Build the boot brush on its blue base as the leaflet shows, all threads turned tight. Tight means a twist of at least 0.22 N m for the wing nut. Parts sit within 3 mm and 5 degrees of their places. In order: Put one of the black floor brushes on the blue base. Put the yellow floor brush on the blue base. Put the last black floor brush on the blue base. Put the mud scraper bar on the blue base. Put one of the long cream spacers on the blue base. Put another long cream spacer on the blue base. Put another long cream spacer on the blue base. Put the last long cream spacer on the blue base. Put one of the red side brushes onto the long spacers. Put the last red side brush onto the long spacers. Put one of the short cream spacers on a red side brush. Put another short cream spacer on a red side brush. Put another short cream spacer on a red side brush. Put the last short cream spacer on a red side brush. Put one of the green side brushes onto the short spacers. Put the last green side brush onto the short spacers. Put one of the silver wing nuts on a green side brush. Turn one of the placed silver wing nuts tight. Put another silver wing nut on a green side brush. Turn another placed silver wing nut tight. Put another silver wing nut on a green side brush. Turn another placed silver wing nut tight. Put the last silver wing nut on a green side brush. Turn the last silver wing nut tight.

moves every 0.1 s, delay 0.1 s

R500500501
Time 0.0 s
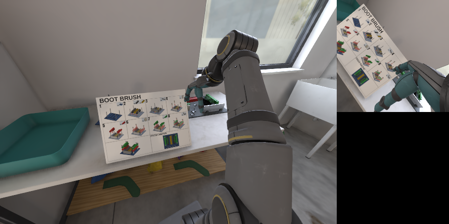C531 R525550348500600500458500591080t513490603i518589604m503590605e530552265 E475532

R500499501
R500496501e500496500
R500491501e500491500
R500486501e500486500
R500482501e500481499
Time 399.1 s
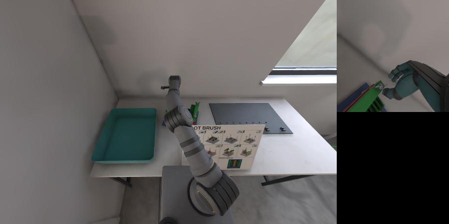C549 R511644420500600500513500599027t513519605i520559606m505559606e511586316 E500550

R511479494t500490500i500510500m500511500
R520471488t500485500i500515500m500515500
R528471482m500512500
R534472478
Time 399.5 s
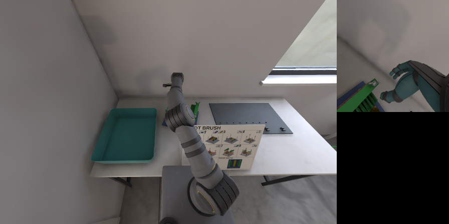C549 R516636417500600500513500599051t513508605i520572606m505571606e512581313 E500550

R536475477
R533479480
R527483483
R517489490
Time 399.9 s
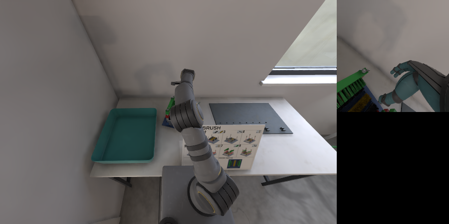C549 R528628409500600500513500599059t513503605i520575606m505576606e516569307 E500550

hold
hold
hold
hold
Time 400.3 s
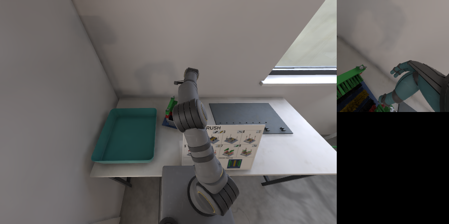C549 R531626407500600500513500599059t513503605i520575606m505576606e517566305 E500550

hold
hold
hold
hold
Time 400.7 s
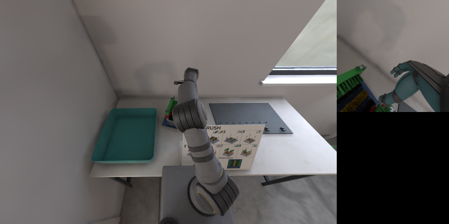C549 R531626407500600500513500599059t513503605i520575606m505576606e517566305 E500550

hold
hold
hold
hold
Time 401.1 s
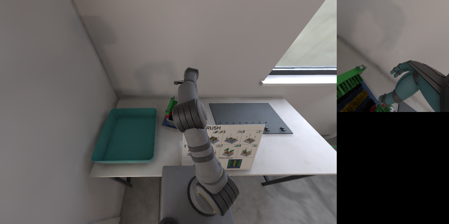C549 R531626407500600500513500599059t513503605i520575606m505576606e517566305 E500550

done
